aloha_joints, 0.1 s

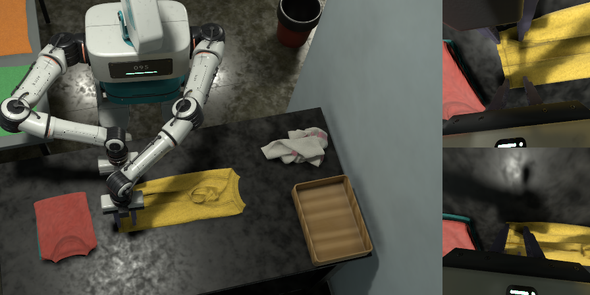R joints 106 30 -111 115 -100 71 -95, 458 -97 23, 29 0 -96, -3 100 -1, 39. L joints 97 -17 -110 37 105 -78 -125, 572 -92 25, 14 0 -99, -4 100 0, 38. Torso joints 200. Base. Camera 1182 7 1882, -41 12 -90, 13 99 7
[1.692, -0.301, -1.915, 0.653, 1.835, -1.357, -2.174, 0.30, 1.853, 0.519, -1.931, 2.002, -1.742, 1.242, -1.659, 0.30, 0.200, 0.000, 0.000, 0.000]

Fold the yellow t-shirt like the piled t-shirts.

[1.687, -0.300, -1.916, 0.656, 1.831, -1.352, -2.172, 0.30, 1.845, 0.517, -1.936, 1.998, -1.751, 1.236, -1.658, 0.30, 0.200, 0.000, 0.000, 0.000]
